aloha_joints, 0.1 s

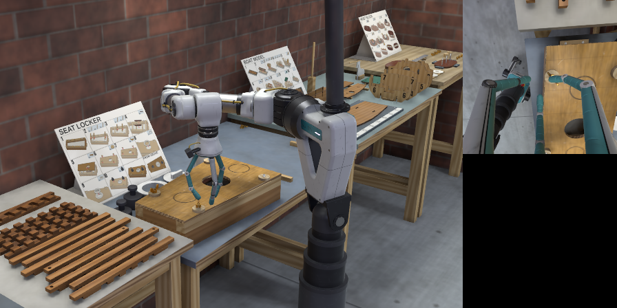R joints 94 43 -75 123 -84 102 -6, 378 -99 154, 0 0 -100, -6 -100 0, 46, tips 0 -29 199, 25 15 199, -25 15 199. Torso joints 282. Base. Camera 995 1454 971, -38 -85 -37, -92 40 1
[1.634, 0.753, -1.310, 2.148, -1.464, 1.788, -0.103, 0.26, 0.000, -0.029, 0.199, 0.025, 0.015, 0.199, -0.025, 0.015, 0.199, 0.282, 0.000, 0.000, 0.000]

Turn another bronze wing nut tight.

[1.642, 0.798, -1.319, 2.198, -1.449, 1.773, -0.787, 0.26, 0.000, -0.030, 0.199, 0.025, 0.015, 0.199, -0.025, 0.014, 0.199, 0.281, 0.000, 0.000, 0.000]
